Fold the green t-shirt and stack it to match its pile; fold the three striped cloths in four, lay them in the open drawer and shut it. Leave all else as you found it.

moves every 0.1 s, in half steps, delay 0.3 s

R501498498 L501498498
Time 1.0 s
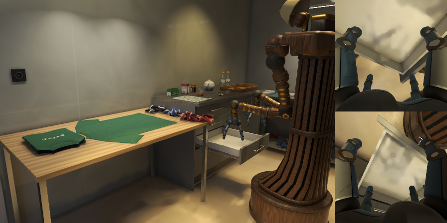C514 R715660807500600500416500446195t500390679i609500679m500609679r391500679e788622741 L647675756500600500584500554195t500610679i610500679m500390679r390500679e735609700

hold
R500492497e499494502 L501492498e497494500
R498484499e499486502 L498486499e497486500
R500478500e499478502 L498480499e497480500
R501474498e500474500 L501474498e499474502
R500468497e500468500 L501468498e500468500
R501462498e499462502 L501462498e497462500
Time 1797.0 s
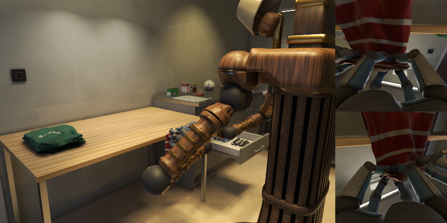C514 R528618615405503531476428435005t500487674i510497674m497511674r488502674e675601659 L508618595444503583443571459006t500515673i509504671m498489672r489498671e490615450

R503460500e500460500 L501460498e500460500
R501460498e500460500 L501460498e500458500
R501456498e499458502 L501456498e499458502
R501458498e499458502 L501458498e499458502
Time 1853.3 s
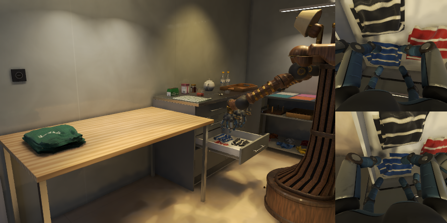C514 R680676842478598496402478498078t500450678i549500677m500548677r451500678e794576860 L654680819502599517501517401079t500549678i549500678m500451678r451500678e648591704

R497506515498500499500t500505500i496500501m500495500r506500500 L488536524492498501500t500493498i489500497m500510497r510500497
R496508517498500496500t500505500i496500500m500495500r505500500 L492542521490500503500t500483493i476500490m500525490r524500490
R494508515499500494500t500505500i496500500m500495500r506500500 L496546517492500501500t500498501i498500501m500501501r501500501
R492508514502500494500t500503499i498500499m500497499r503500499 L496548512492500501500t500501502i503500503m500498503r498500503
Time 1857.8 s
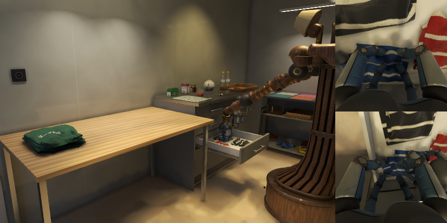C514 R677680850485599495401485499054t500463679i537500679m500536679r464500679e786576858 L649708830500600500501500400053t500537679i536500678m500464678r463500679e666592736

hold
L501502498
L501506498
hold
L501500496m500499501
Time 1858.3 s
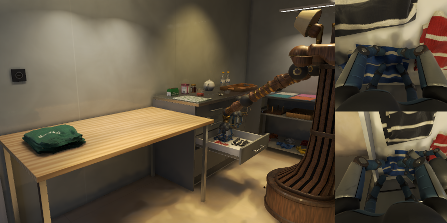C514 R677680850485599495401485499054t500463679i537500679m500536679r464500679e786576858 L649709829500600500501500400053t500537679i536500678m500464678r463500679e667592737

hold
hold
Lm500498501
Lr499500501
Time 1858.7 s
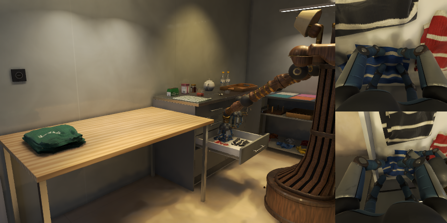C514 R677680850485599495401485499054t500463679i537500679m500536679r464500679e786576858 L649710830500600500501500400053t500537679i536500679m500464678r464500678e668592737

L501498498
L501494498
L501488498502500501500e496492502
L501486498
L497488500502500501500m500500499
L492494504503500502500m500501500
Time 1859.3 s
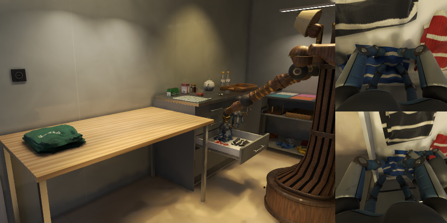C514 R677681850485599495401485499054t500463679i537500679m500536679r464500679e786576858 L649709830500600500501500400054t500537679i536500679m500463679r463500679e668592737

L494502505503500502500
L497510500
L501510498
L501504498
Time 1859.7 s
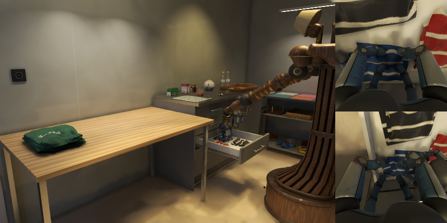C514 R677680850485599495401485499054t500463679i537500679m500536679r464500679e786576858 L648708831498600502501502400054t500537679i536500679m500463679r463500679e666591736

hold
hold
L501502498r501500500
L501504498r501500499
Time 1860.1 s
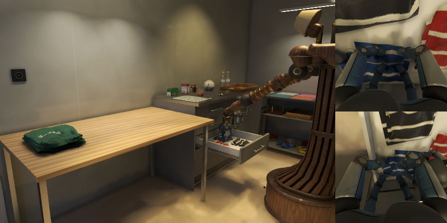C514 R677680850485599495401485499054t500463679i537500679m500536679r464500679e786576858 L648710831498600502501502400053t500537679i536500678m500464679r463500679e667592737

Li501500501
hold
Lm500499500
Li502500501
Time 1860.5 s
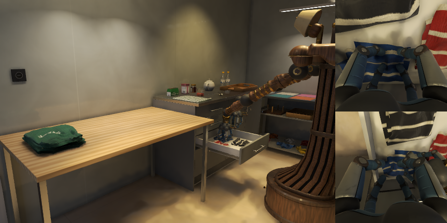C514 R677680850485599495401485499054t500463679i537500679m500536679r464500679e786576858 L648710831498600502501502400053t500537679i536500678m500464679r464500679e668592738

Lt500497500i498500501m500503500r502500501
Lt500495500i496500500m500505500r504500500
Lt500495500i495500500m500505500
Lt500495500i495500500m500506500r505500500
Lt500496500i496500500m500505500r505500500
Li496500500r505500500
Lt500494497i491500496m500510495r509500496
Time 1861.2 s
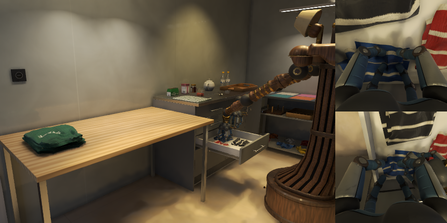C514 R677680850485599495401485499054t500463679i537500679m500536679r464500679e786576858 L648710831498600502501502400045t500532679i533500679m500467679r466500679e668592738

Lt500484492i477500488m500524487r523500488
Lt500476486i466500479m500535478r533500479
Lt500475484i464499475m500535476r534500476
Li471499480r528500480
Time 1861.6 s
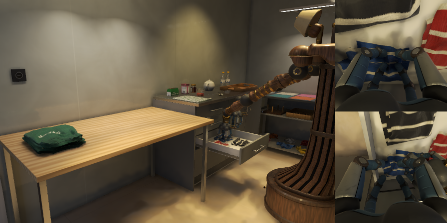C514 R677680850485599495401485499054t500463679i537500679m500536679r464500679e786576858 L648710831498600503501503400036t500528678i528500678m500472679r472500678e668592738

Lt500481488i472499480
hold
Li472499479r528499480
Li471499479m500527480
Lt500481487
Lr529500480
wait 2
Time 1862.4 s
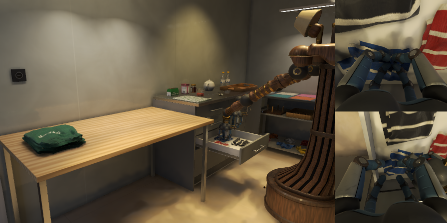C514 R677680850485599495401485499054t500463679i537500679m500536679r464500679e786576858 L648710831498600503501503400009t500516673i515501672m500488671r485500672e668592738

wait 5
R497506498501500498500 L502492494510500493500
R495512497501500496500 L503482490518500486500
R492514494502500494500 L499478487520500482500
R492514494 L500476490523500482500t500480487m500528479
R493514493502500497500 L499482492524500480500
R493514493502500497500 L499488492522502479500i470499478e491518454
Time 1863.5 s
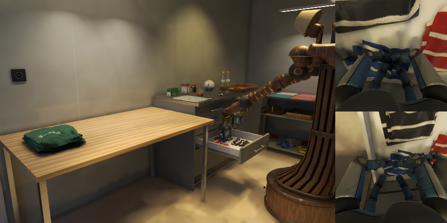C514 R676683850487599495401487499054t500463679i537500679m500536679r464500679e784576857 L648708830504599511502511401008t500516673i515501672m500488671r485500672e664594731

R490514493502500497500 L497488490522502479500r530500479e495518459
R490514493 L500490490522500479500t500480486r530500478e502522462
R491512491501500498500 L499490492524500480500
R492510494502500497500 L499490492523500482500m500529478
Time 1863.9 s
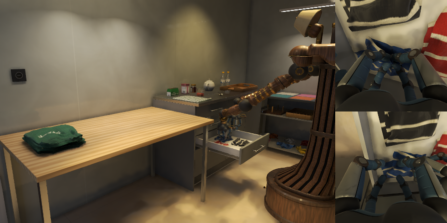C514 R674686849490599497400490499054t500463679i537500679m500536679r464500679e779577854 L648704829519594527504527404008t500516674i515501673m500488672r485500672e659598717

R495506494 L499492494514500488500
hold
Li469499477
Lt500479486
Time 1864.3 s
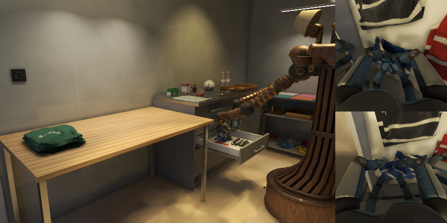C514 R672689848492600498400492498054t500463679i537500679m500536679r464500679e775578851 L648702828531585542509542410008t500516674i515501673m500488672r485500672e660604707

hold
hold
R506492499499500504500t500499500i501500500m500501500r498500500 L501484498500500503500
R511486498500500507500t500498500i502500500m500503500r497500500 L502470497499500504500
R517484497499502509500e528496515 L502464497499500504500r531500478
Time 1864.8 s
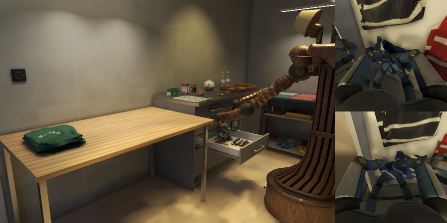C514 R672689848492600498400492498054t500463679i537500679m500536679r464500679e774579851 L648702828532584543509542410008t500516674i515501673m500488672r485500673e660604707

R515484496499500509500t500498500i503500500m500503500r497500500 L504464498499500504500
R514484498500500510500 L504466498499498504500
R515486496500500510500t500498500i503500500m500502500r498500500 L502466497499498504500r531500477
R513484495499500509500t500498500 L501466498498500503500e484486498
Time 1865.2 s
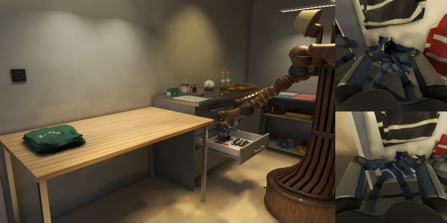C514 R674687847488599497401488499057t500462679i538500679m500538679r462500679e779578854 L648697828530585543508542410008t500516674i515501673m500488672r485500673e658604704

R512484496499500509500t500497500i502500500m500502500r498500500 L501466498498500503500e483484500
R514484498499500509500t500498500 L504466498499500504500e487488498
R515484496499500509500t500498500i502500500m500503500r497500500 L504464498499500504500
R515484496501500508500 L502466497499500504500
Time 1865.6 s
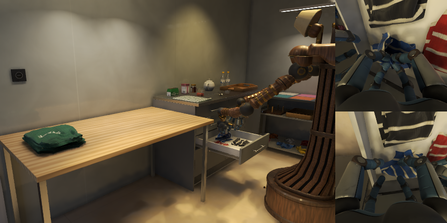C514 R676684847481598497402481499062t500459679i541500679m500541679r459500679e788578857 L649690828527587542508542409008t500516674i515501673m500488672r485500673e656602700

R515486496501500508500t500498500i503500500m500503500r497500500 L503466500499500504500
R512486496499500509500i502500500 L503466500499500504500
R512486496499500509500r499500500 L501468498
R508490499 L501480498499500502500
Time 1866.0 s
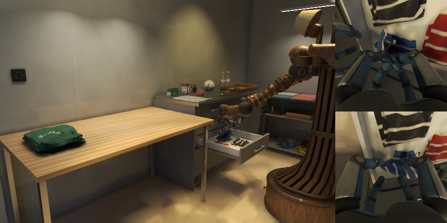C514 R679681846474597497403474499066t500457679i543500679m500543679r457500679e796578859 L649683828523588541506541409008t500516674i515501673m500488672r485500673e653600698

R504496498
hold
hold
hold
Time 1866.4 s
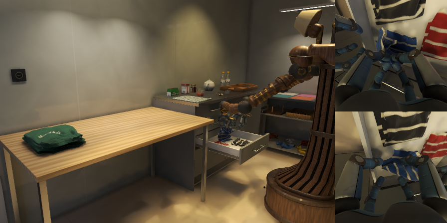C514 R681678846469595497405469499070t500456679i545500679m500545679r455500679e802579860 L649677828521589541506541409008t500516674i515501673m500488672r485500673e651598697

hold
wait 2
R503496500i499500500 L503494500
R510480503501500498500m500499500r501500500 L506482502498498503500
R519466504502500497500t500501500m500498500r502500500e508476513 L508466503495498507500
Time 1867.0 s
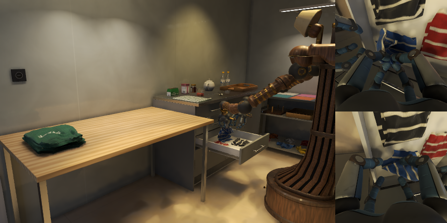C514 R681678846469595497405469499070t500456679i545500679m500545679r455500679e802579860 L649677828521589540505540409008t500516674i515501673m500488672r485500673e651598697

R522460503502500497500t500504499i495500499m500496499r505500499 L508460506494500508500
R522460503502500497500t500502500i498500500m500498500r502500500 L510460507493500510500
R523458506501500496500t500503499i495500499m500496499r504500499 L511462508493498510500e485472524
R523460506502500494500t500506498i491500497m500492497r508500497 L510460507494498508500e485470524
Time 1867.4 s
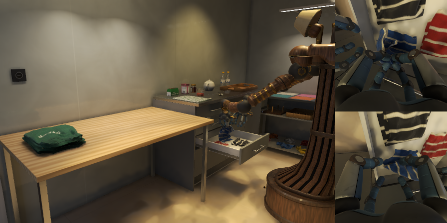C514 R684673847470595498405470499068t500456679i544500679m500544679r456500679e804577862 L650672828518591539505538408008t500516674i515501673m500488672r485500673e650596698

R523460506t500501500i499500500m500499500r501500500 L510460507494500508500e488472524
R522460503501500496500t500502500i496500499m500497500r504500500 L508460506494500508500
R522460503502500494500t500498501i502500501m500503501r497500501 L511460505493500507500
R521460505503500495500t500503499i496500499m500496499r504500499 L510460507493498507500
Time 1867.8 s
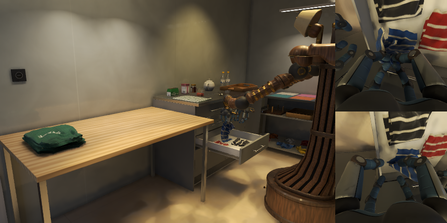C514 R689664848473596500404473498057t500461677i537500677m500538677r462500677e807571865 L652664830511593534503534406008t500516674i515501673m500488672r485500673e647590701

R521460505502500497500t500499501i501500501m500501501r500500501e506470512 L510462507494498508500
R523460506501502496500t500503499i496500499m500496499r504500499 L511462505494500508500
R524462500501502496500t500499501i502500501m500501501r499500501 L509460501494500508500
R524462497501500496500t500499501i502500501m500502501r498500501 L508458499495500507500e492472519
